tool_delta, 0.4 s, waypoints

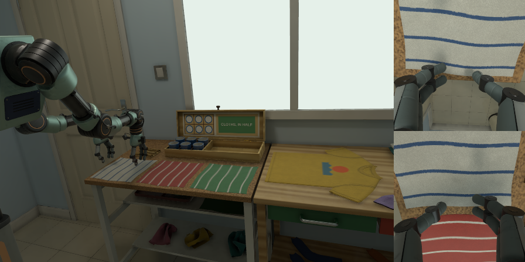R -351 540 1310, -7 100 5, 36 -2 93, 42, tips 0 -30 145, 12 29 146, -12 29 146. L -545 541 1388, 9 100 -1, -37 2 -93, 42, tips 0 30 145, 12 -30 147, -12 -29 147. Base. Camera 599, -3 30 95, 99 10 0

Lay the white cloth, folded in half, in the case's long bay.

R496499540499490501501t500500500i500500500m500500500 L499501539500490499501t500500500i500500499m500500500 B500500500
